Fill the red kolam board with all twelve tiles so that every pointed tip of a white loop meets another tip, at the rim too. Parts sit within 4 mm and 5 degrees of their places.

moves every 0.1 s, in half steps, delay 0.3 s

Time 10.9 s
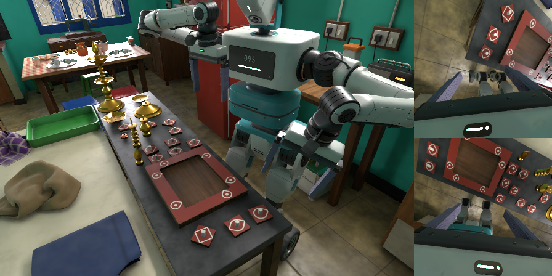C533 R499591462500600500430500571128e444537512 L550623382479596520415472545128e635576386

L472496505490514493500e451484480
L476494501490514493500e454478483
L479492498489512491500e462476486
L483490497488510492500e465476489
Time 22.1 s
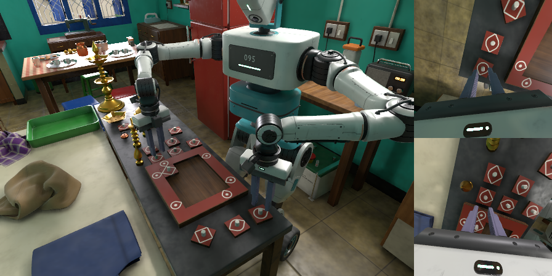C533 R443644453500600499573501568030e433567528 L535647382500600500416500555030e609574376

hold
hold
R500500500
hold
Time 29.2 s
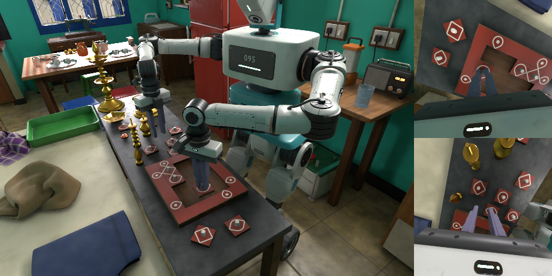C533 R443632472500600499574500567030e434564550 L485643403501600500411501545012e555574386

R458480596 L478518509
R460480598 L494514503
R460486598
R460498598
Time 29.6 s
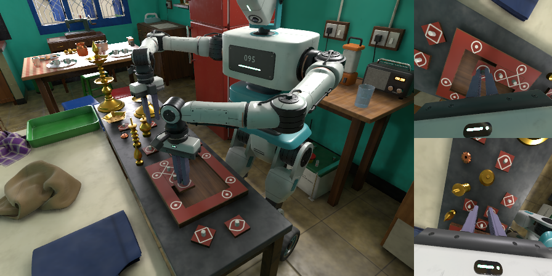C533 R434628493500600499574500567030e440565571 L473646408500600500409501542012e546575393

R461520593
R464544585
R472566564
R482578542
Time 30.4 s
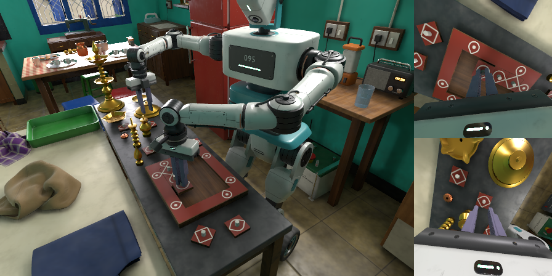C533 R420640527501600500574499567030e455569593 L473647408500600500409500542012e546576393

R500506500
hold
hold
hold
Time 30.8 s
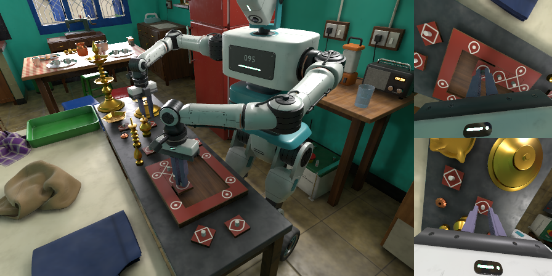C533 R420647527501600500574500567030e455569593 L473647408500600500409500542012e546576393

L500504500
R500502500 L499506499
R500510500 L499512499
R500520500 L500514500
R500526500 L497514503
R500528500 L494512503
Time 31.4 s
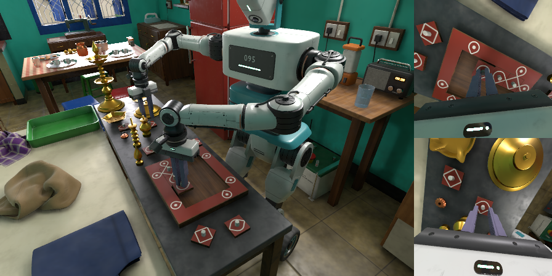C533 R420648527500600500574500567030e455569593 L472648408500600500409500542012e546576393

R499522501 L496508501
R500512500
hold
hold
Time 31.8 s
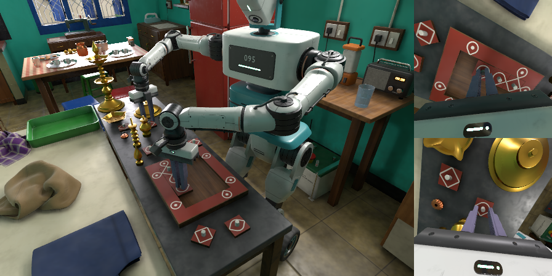C533 R420653527501600500574500567030e454569592 L472651408500600500409500542012e545578394

R500500500500500500479 L500500500500500500518
hold
hold
hold
hold
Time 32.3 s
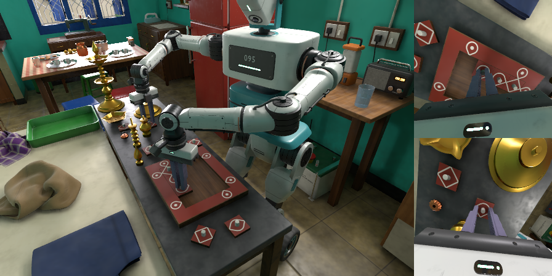C533 R420654527500600500574500567030e454569592 L472651408500600500409500542012e545578394

hold
R500500500500500500497
R500500500500500500497
R500496500500500500497 L500498500
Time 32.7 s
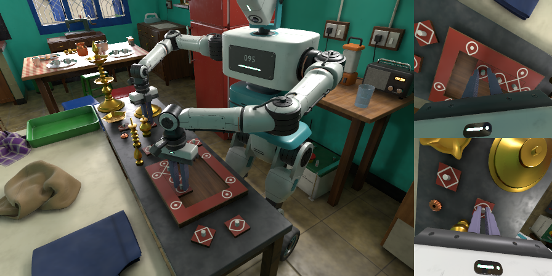C533 R420654527500600500574500567012e454569592 L472651408500600500409500542030e545578394

R500480500500500500497 L501484499
R500460500500500500505 L504470496
R500430500 L525468480
R500406500500502500500 L547474462
R500392500 L566480444
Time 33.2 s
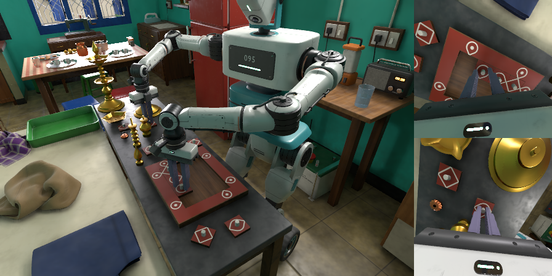C533 R420652527500600500574500567012e454569592 L472650408500600500409500542030e545577394

R502392496 L577488436
R509408483 L580492434
R521428464 L579494432
R533466439 L579498432
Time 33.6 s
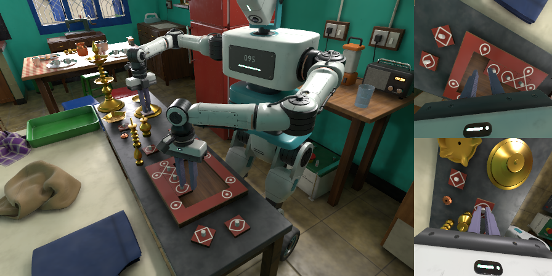C533 R420631527500600499575500567012e455568593 L483643399500600499409500542030e559574384

R545502420 L580500434
R551522408500502500500 L577504436501500499500
R554526406 L571510442
R554528406e459476429 L555518454e534502493
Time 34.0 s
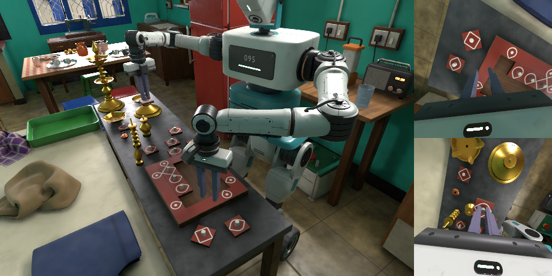C533 R426619517500600500575500567012e448567585 L500642384500600499409500542030e578573377

R554530406e463470425 L538522467
R551526406 L520518484
R553528407 L509514495
R551526406
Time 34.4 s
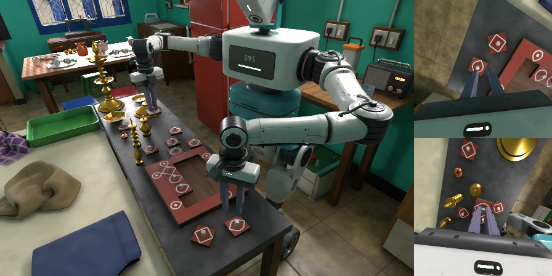C533 R437624497500600501575500566012e439563569 L514645373500600500409500542030e590574375

R553528407
R553526404e490500392
R553526407e498498392
R553526407497502500500
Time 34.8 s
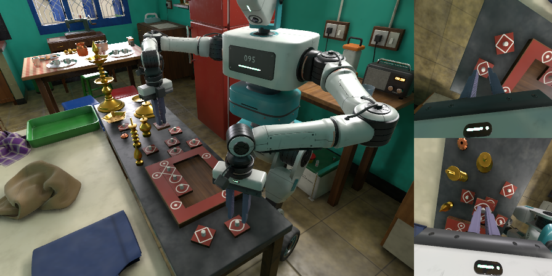C533 R447630479500600501575499566012e434563553 L516647372500600500409500542030e591575375

R553528407
R550528410
R545530417
R533536439
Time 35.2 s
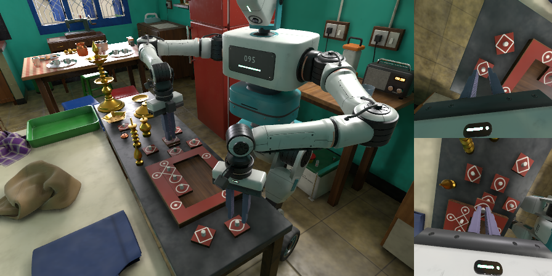C533 R461637456500600501576500565012e434564523 L516647372500600500409500542030e591575375

R520538462
R509530483
R502516496
R499506501
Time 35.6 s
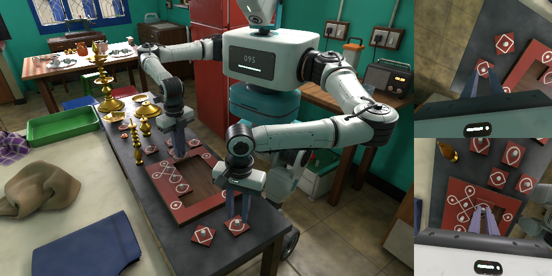C533 R469643442500600500576500565012e438567510 L516647371500600500409500542030e591575375

hold
hold
R500504500
R500508500 L500502500
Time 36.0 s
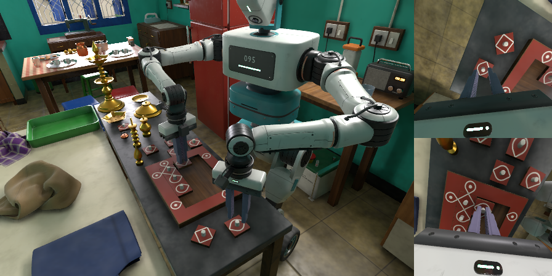C533 R470647439500600500576500565012e439569508 L516647372500600500409500542030e591575375

R500512500 L500510500
R500514500 L500520500
R497514500 L500528500
R496512501 L499528501
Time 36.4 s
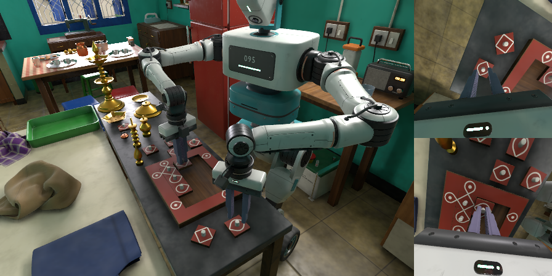C533 R470648440500600500576500565012e439570507 L516648372500600500409500542030e591575375

R496508501 L497520500
L500512500
hold
hold
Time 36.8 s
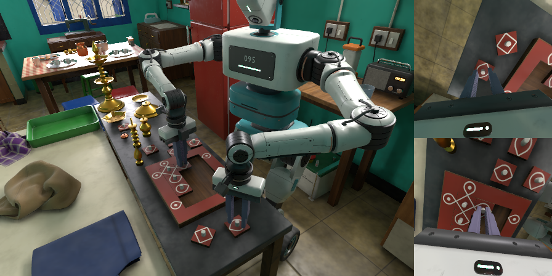C533 R470651440500600499576500565012e439572508 L516653372500600500409500542030e590578376

hold
R499502501500500500518 L499500499500500500479
hold
L500500500
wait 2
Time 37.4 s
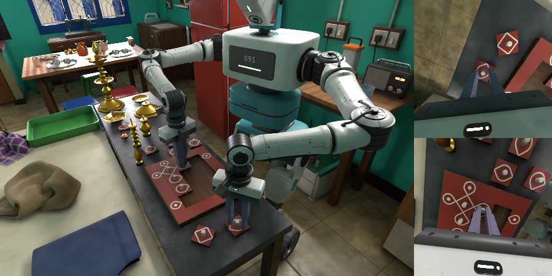C533 R469651440500600499576500565012e439572508 L516654371500600500409500542030e590578376

hold
hold
hold
hold
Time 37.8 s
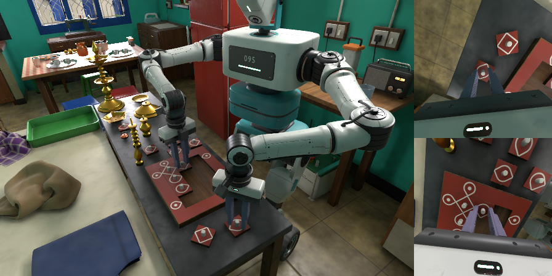C533 R469651440500600500576500565030e439572508 L516654372500600500409500542022e590578376

L500500500500500500497
R500490500 L500490500500500500497
R500474500 L499476501500500500497
R492456512 L485466511500500500505
R483444535 L464464526499500499500
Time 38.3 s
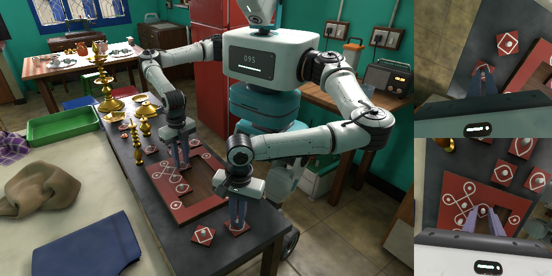C533 R469651440500600500576500565030e439571508 L516654372500600500409500542012e590578376

R471444560 L439468540496500498500
R463456578 L425476551496502498500e422486513
R460468589 L419482557496502498500e414488520
R457476592 L417484558e410492527
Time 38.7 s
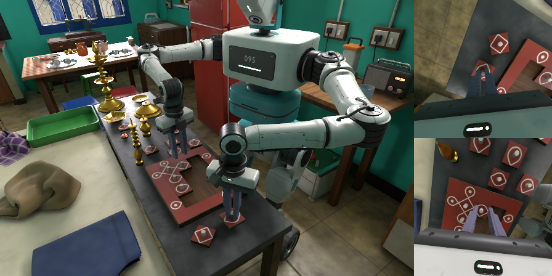C533 R466640447500600499576501565030e436566516 L508646376501600499409501542012e583575376

R456482593503500500500 L420490555497500500500e410494532
R454484592 L423494552497500500500
R450484590e509494601 L435504544497500500500
R445484587 L451514532497500500500
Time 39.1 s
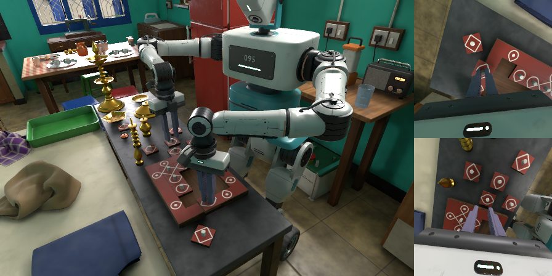C533 R457634466500600499576501565030e433564538 L491643389502600497410504543012e564573382

R442484584 L471520519
R436484581 L488518508
R431484575 L499510501
R425484570
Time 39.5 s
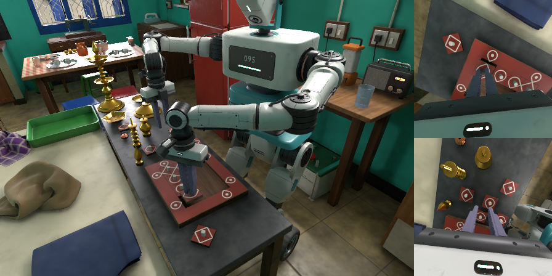C533 R445631486500600499576500565030e436564561 L480645396503600495410505542012e552574389

R420484566
R416484562
R413486556
R412486552
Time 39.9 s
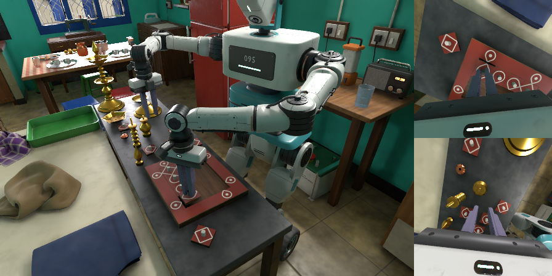C533 R429627501501600499576500565030e442565575 L479647396503600495410505542012e552574389

R409492549
R408500548e501494499
R411518545
R418540541
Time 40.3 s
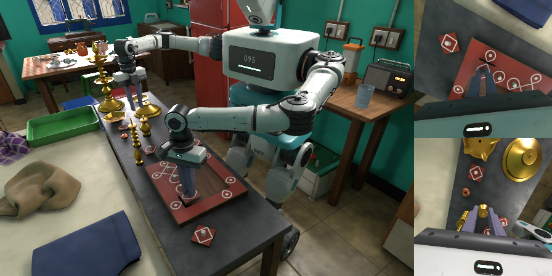C533 R412624512501600499576500565030e444566579 L479647396503600495410505542012e552574389

R432562533
R453578522
R473578512
R488566505
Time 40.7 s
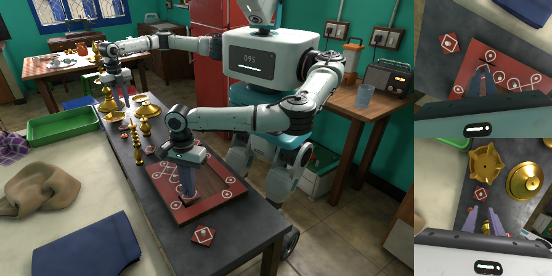C533 R392632522501600500576499565030e443566577 L479647396503600495410505542012e552574389

R496546501
R499526501
R500512500
hold
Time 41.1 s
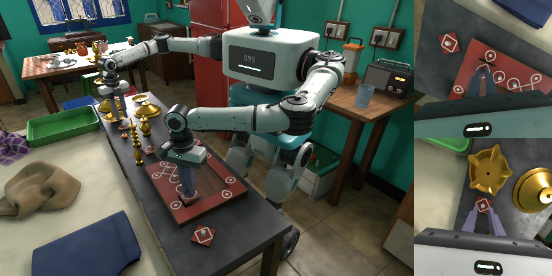C533 R388645524501600500576499565030e442569575 L479647396503600495410505542012e552574389

hold
hold
R499500499 L500504500
L500506500
L500510500
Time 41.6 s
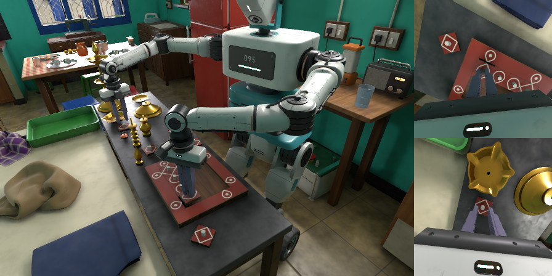C533 R388647524500600500576500565030e442569575 L479647396503600495410505542012e552574389

L500510500
L500506503
R500502500
R501510501 L499504501503500500500
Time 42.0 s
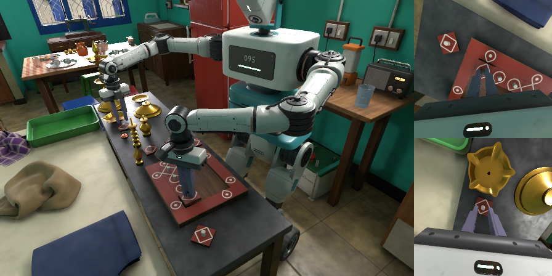C533 R388647524500600500576500565030e442569575 L479648396503600495410505542012e552575389

R503518500 L500510500506500503500
R501526499 L499512499507500504500
R500530500 L497508497507500504500
R499522501 L497504497
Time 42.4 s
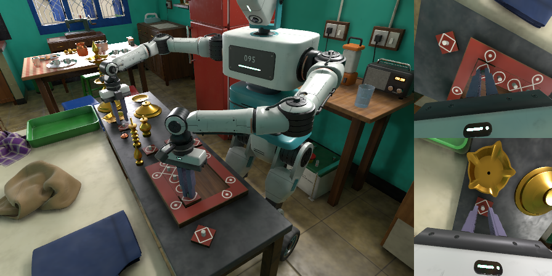C533 R388649524500600500576500565030e442570575 L479650397502600497409503542012e552576389

R500510500 L499504499
R500504500
R500502500
hold
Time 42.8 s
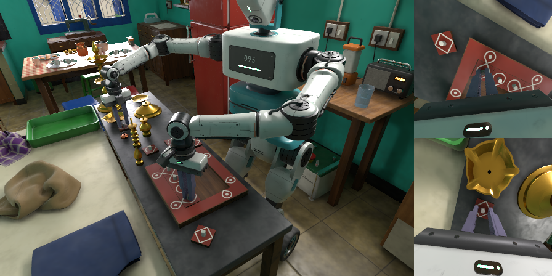C533 R388654524500600500576500565030e442571574 L479651396500600500409500542012e553577388

R500500500500500500479 L500500500500500500518
hold
hold
hold
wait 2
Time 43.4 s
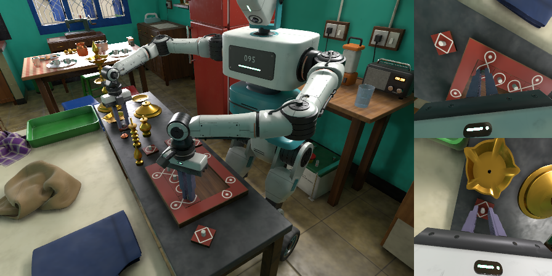C533 R388654524500600500576500565028e442571574 L479651396500600500409500543015e553577388

R500496500 L500496500
R500480500500500500497 L500482500
R501460499500500500497 L503468494
R504432496500500500497 L511466471
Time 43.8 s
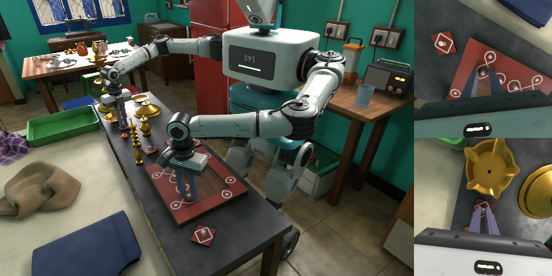C533 R388654524500600500576500565012e442571574 L479651396500600500409500543030e553577388

R509408495500500500497 L520470443
R522398488500500500505 L531480419
R536402480 L536488406
R553418469e504480504 L535496405
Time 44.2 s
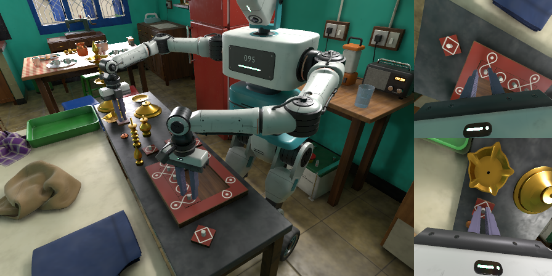C533 R389640523500600500576500565012e443568576 L481644390500600500409500542030e556574386

R571438459501498499500 L533504412
R582464451 L526516432
R591488445 L517522454
R593506444 L508520476
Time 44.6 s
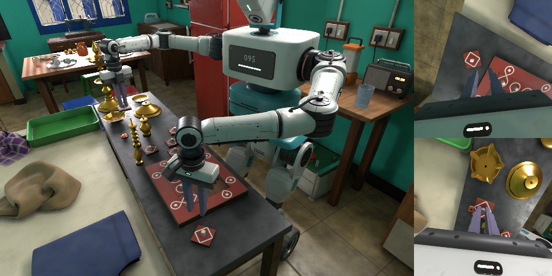C533 R398623518499600500576501565012e443565578 L488643372500600500409500543030e561573383

R591514442 L503514492
R590518438e487496474 L500508500
R589520434499498499500e482490460
R583518431
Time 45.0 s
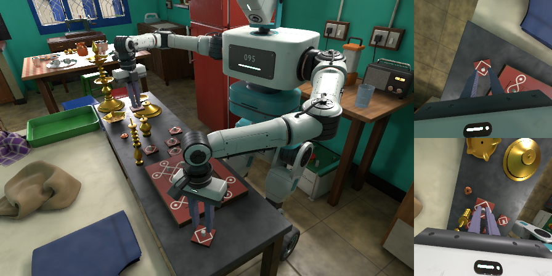C533 R417621507499600501575500566012e443564577 L491647364500600500410500543030e564574382

R580518428
R578518425
R574520421 L500500500
R569518416499498499500e481490406
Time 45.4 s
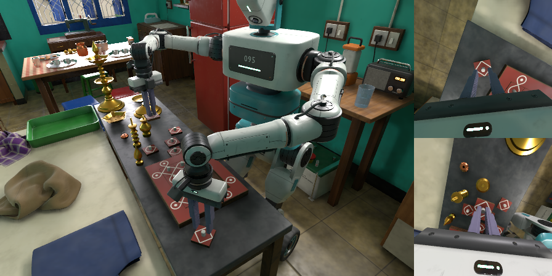C533 R436625492499600501575500566012e439563568 L491647364500600500409500542030e564575382

R565518415
R561518410
R557520409
R551518406
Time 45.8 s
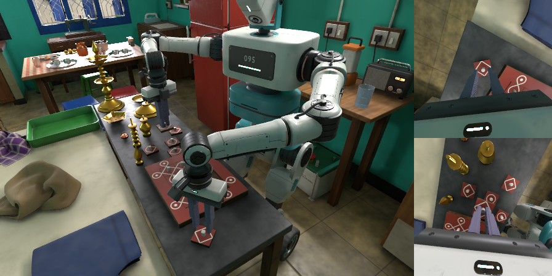C533 R454630472500600501574500567012e433561544 L491647364500600500409500543030e564575382

R547518404
R547520404497498500500
R546524405
R543528408e539508407
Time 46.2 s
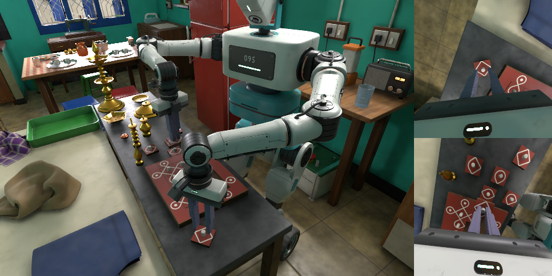C533 R464633455500600501574499567012e434562526 L491647364500600500409500542030e564575382

R538536418
R526540440
R515540464
R505530485
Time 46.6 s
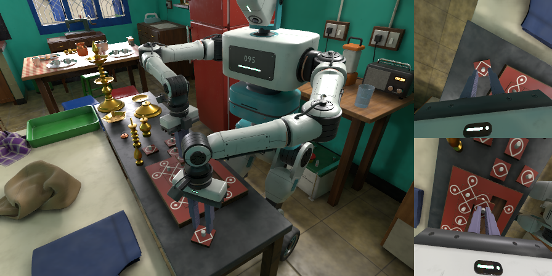C533 R474639434500600501574500568012e441565504 L491647364500600500409500543030e564575382

R499518496
R497506500500498500500
hold
hold
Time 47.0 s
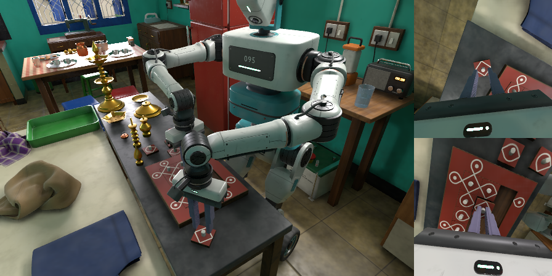C533 R477647427500600500574500568012e446569495 L491647364500600500409500543030e564575382

R500504500
R500508500 L500502500
R500512500500498500500 L500510500
R500514500 L500520500
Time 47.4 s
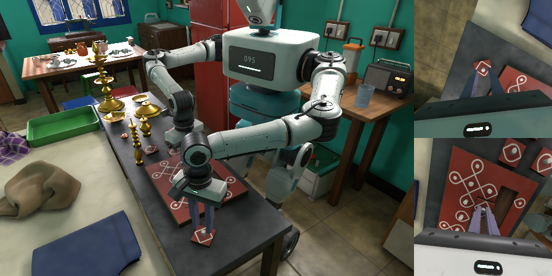C533 R477647427500600500573500568012e446569495 L491647364500600500409500542030e564575382

R497514500 L500526500
R493512501 L500528500
L500522500
R496504501 L500512500
